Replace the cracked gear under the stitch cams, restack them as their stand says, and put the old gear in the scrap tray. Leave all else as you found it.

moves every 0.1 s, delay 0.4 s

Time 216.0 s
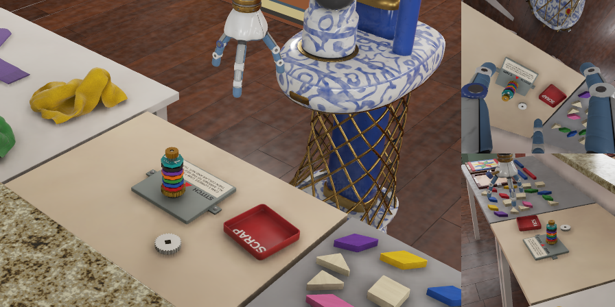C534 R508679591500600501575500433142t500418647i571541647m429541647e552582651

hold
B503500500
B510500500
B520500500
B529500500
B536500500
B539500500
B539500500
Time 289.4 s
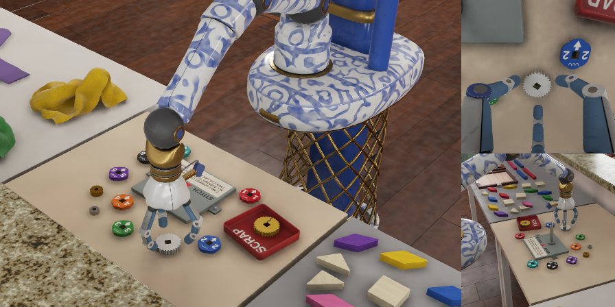C534 R470736525500600499532500405065t500459646i535521646m465520646e508631584

R500504500t500504501i496498501m503498501
R500502500t500504501i497498501m503498501
Rt500504500i496498500
Rt500501500i498499500m501499500
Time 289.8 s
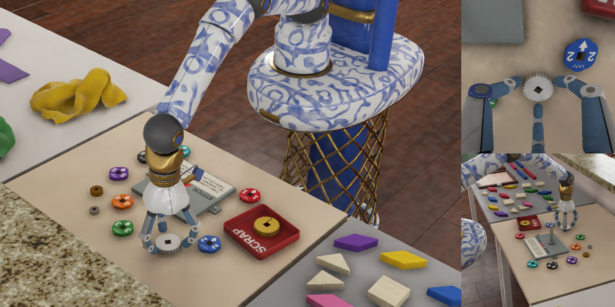C534 R469739526500600500532500405060t500462646i532519646m468519646e508633583

Rt500504498i494497498m505497498
R500499500t500508498i490494497m510495497
R500493500t500509497i488493496m512494496
R500485501501499500500
R500474504501496500500
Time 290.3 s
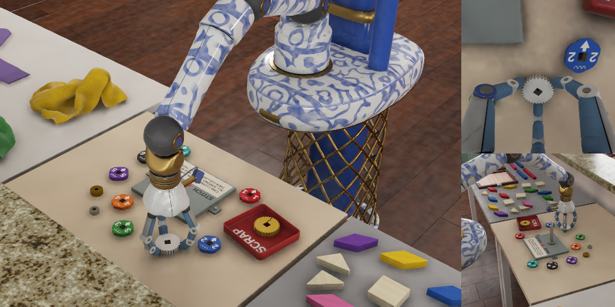C534 R469741526500600499532500405051t500466647i529517647m471517647e508634583

R500465508500493500500
R500460517500488500500
R500458525500484500500
R500462532501483500500
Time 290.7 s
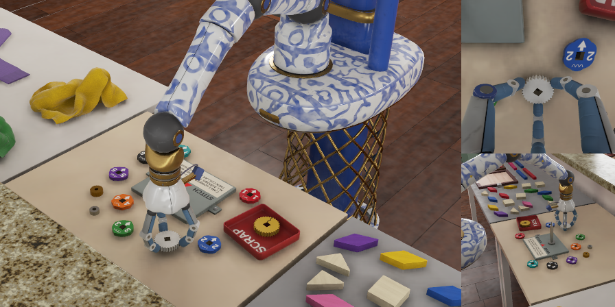C534 R469738526500600500532500405049t500467646i528516647m472516646e508632584

R501467537501483500500
R500471542501483500500
R500475544501483499500
R500480546501483499500
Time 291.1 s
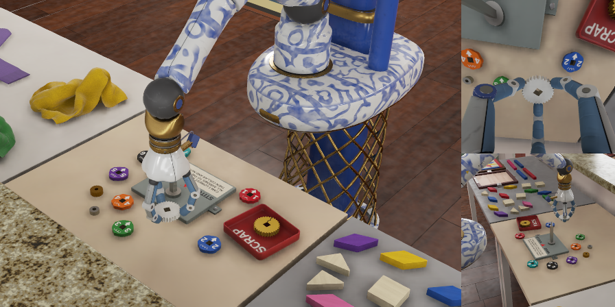C534 R469722532500600499548500412049t500467646i528516647m472516646e509618591

R500486546501484500500
R500495538501487500500
R500504527501490500500
R499507514
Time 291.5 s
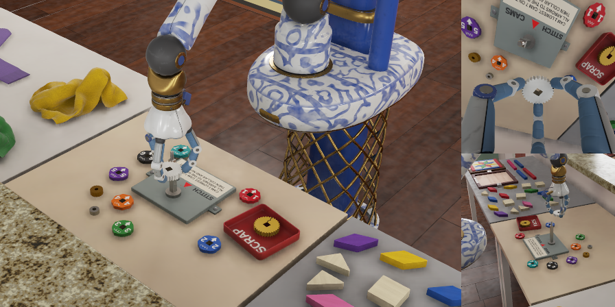C534 R470709549500600499568500427049t500467646i528516647m472516646e510602605

R500504505
R500502501
hold
hold
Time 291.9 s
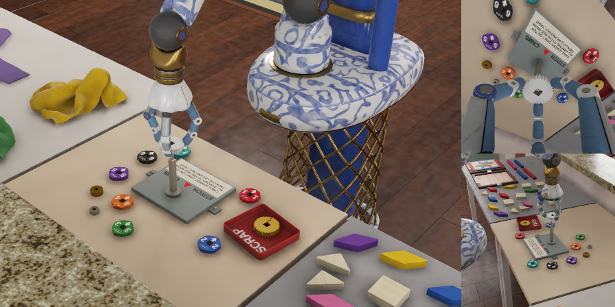C534 R470706564500600499580500440049t500467646i528516647m472516646e512594616

hold
R500505500500499500500
R500510501
R500514501
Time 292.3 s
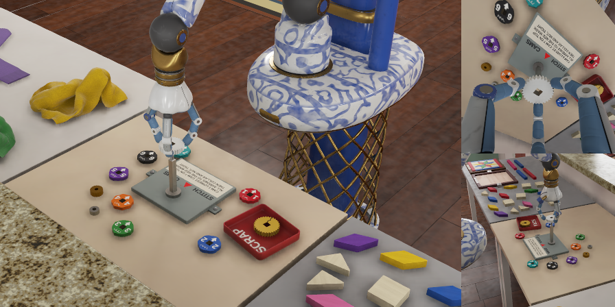C534 R470708566500600500582500442049t500467646i528516647m472516646e511595616

R500514500
R500512500
R500509500
hold
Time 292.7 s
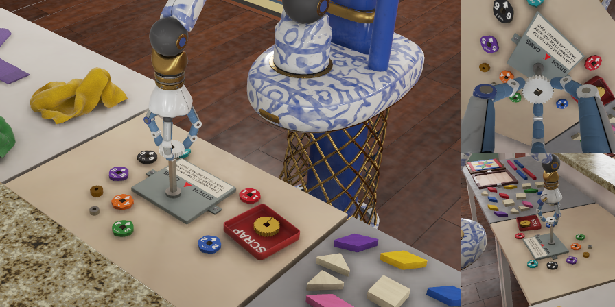C534 R470710566500600500582500443049t500467646i528516647m472516646e510595615

Rt500507498i489494496m510493496
hold
hold
R500511500
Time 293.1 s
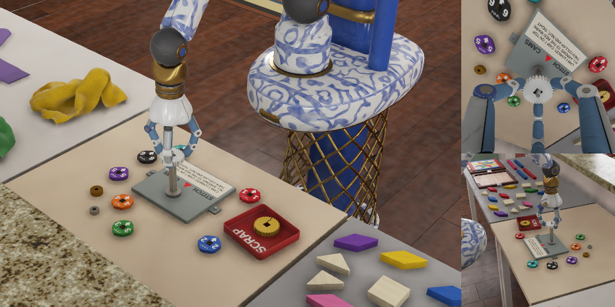C534 R470715566500600500582500443049t500467646i528516647m472516646e509598613

R500522500e495510489
R500531500e492514486
R500533500e490516486
R500533500e489518487
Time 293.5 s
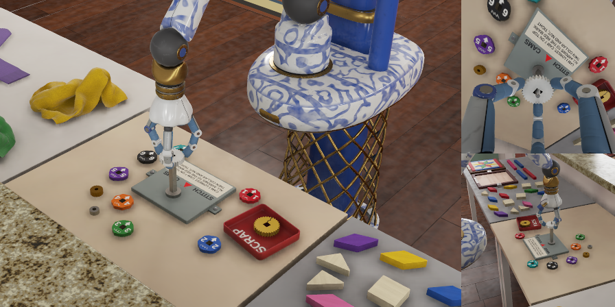C534 R470716566500600500582500443048t500467646i527516646m472516646e509598613

R500528500t500506499i492495498m508496498e491516489
R500518501t500502499i497498499m503498499e494511493
R500509500t500499500i501500500m499500500e497505497
Rt500499500i501501500m499500500e499502499
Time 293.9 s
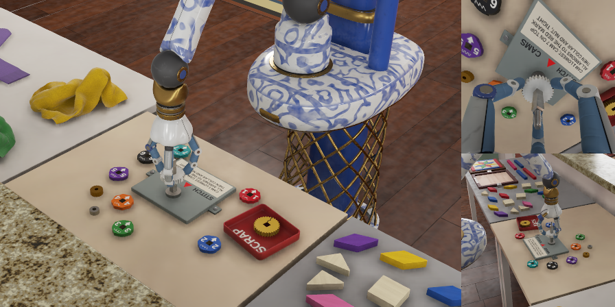C534 R470729566500600500582500443049t500467646i527516646m472516646e505603608

Rt500498500i501501500m498501500
Rt500498500i502501500m498501500
Rt500495500i505503500m496503500
Rt500496500
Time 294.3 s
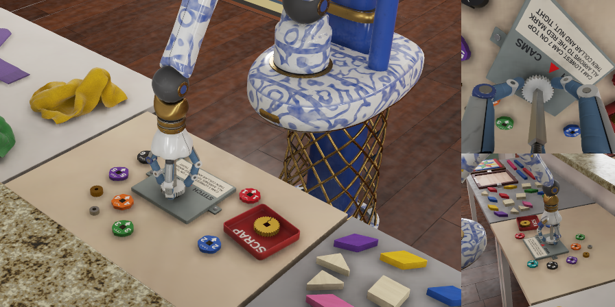C534 R470736566500600500582500443051t500466646i529516647m471516646e502608605

Rm497502500
R500498500
R500487501
R500474501t500502500i499499500m501500500
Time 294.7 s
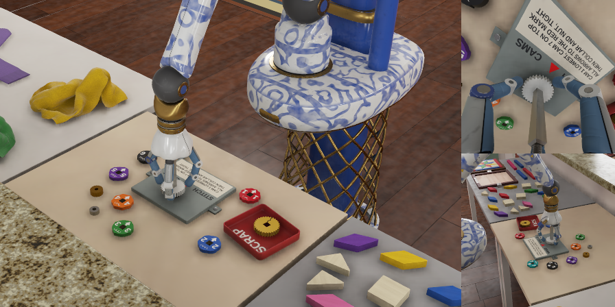C534 R470736566500600500582500443058t500462646i532518647m468518646e502608604

R500463500t500504500i494497499m505497500
R500456500t500502500i499499500m501499500
R500454500t500505499i493496498m506496499
R502457500500501499500t500499500i502501500m499501500
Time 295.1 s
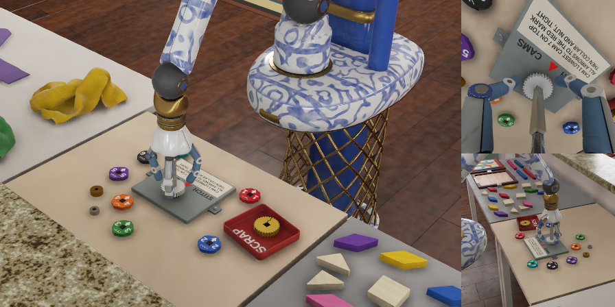C534 R470734566500600500582500443063t500460646i534520647m466519646e503607605

R509467500500504499500
R519480501500507499500m497502501
R532497500500511500500
R542510500500515500500
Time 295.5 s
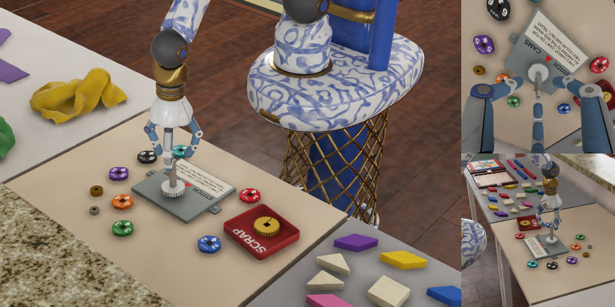C534 R470716567499600500582500443056t500464646i531518646m469518646e509598613

R546519501501517499500
R544523501500517499500
R542527501500517499500
R541529501500517499500
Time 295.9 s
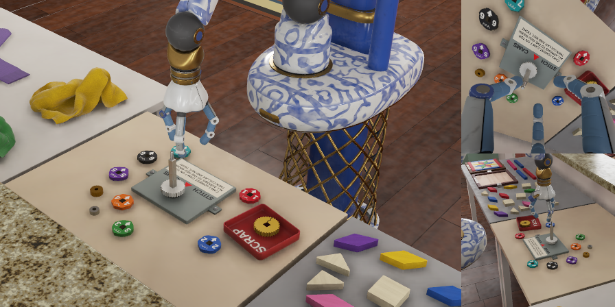C534 R480708567499600499574500433059t500463646i533519646m468519647e516592617

R538533501500517500500e516510477
R533534500500517500500e515513474
R525532500500514500500
R515528500500510499500
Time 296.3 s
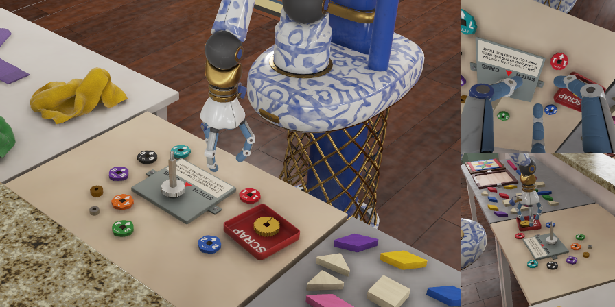C534 R497717567500600500557500418059t500463646i533519646m467519647e523591613

R507518501
R502509500
R500502500499500500500
hold
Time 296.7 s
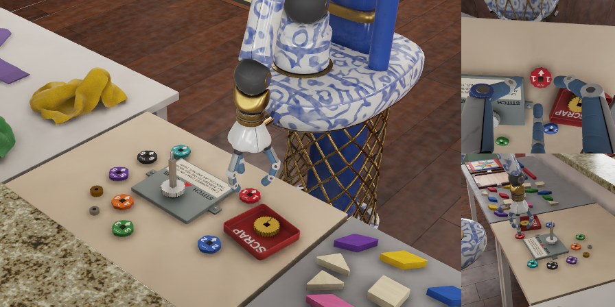C534 R511731567499600500536501407059t500463646i533519646m467519647e529597602

hold
hold
R499505499
R499509499t500502501i498499501m502499500
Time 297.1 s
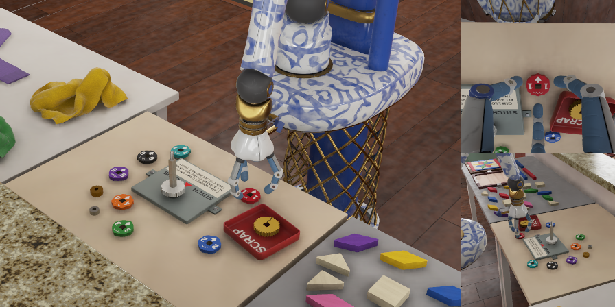C534 R513736567500600500532500405059t500463646i533519646m467519647e528600599

R500510499t500503499i495497499m506497498
R500509500t500501500i499499500m502499500
R500506500t500505500i496497500m504498500
R500504500i497498501m503498501
Ri496498500
